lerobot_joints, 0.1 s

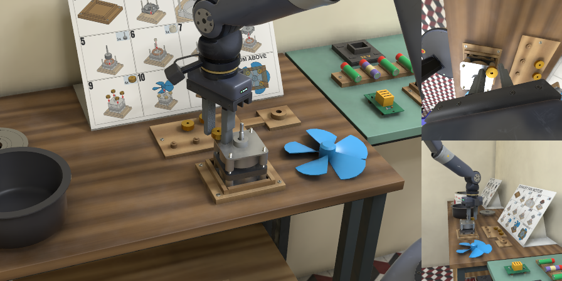R joints 5 41 80 0 60 92, 545 -41 90, -1 0 -100, 99 -12 -1, 31. Torso joints 460. Base. Camera -61 797 772, 49 -66 -56, -80 -60 1
{"j1.pos": 4.9, "j2.pos": 40.6, "j3.pos": 80.1, "j4.pos": 0.1, "j5.pos": 59.7, "j6.pos": 92.2, "grip.pos": 28, "t1.pos": 460.2, "forward.pos": 0.0, "left.pos": 0.0, "turn_left.pos": 0.0}

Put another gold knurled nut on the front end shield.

{"j1.pos": 5.1, "j2.pos": 39.7, "j3.pos": 78.6, "j4.pos": 0.1, "j5.pos": 62.1, "j6.pos": 90.0, "grip.pos": 28, "t1.pos": 460.2, "forward.pos": 0.1, "left.pos": 0.0, "turn_left.pos": 0.0}
